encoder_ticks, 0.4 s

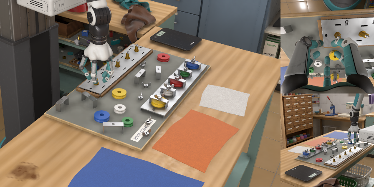R joints 23 32 122 0 25 -64, 457 -166 90, 0 0 -100, 75 66 0, 46, tips 0 -31 146, 29 -9 146, 18 25 146, -18 25 146, -29 -9 146. Torso joints 806. Camera 1429 -1388 997, -45 72 -53, 82 57 7
2307,2416,3440,2050,2337,1319,46,0,-31,146,29,-9,146,18,25,146,-18,25,146,-29,-9,146,806

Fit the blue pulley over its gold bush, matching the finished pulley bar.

2351,2507,3253,2048,2435,1328,69,0,-42,146,40,-13,146,25,35,146,-25,35,146,-40,-13,146,806
